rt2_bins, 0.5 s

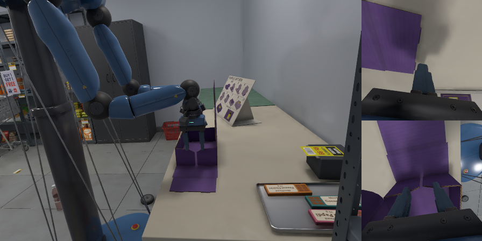R 477 -124 888, 1 0 -100, -99 15 -1, 49. L 557 304 839, 37 -6 -93, 16 99 0, 0. Base. Camera 460 -880 1222, -4 96 -28, 100 1 -9

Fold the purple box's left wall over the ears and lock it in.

0 128 128 128 128 128 128 119 127 125 110 128 126 128 255 128 128 128
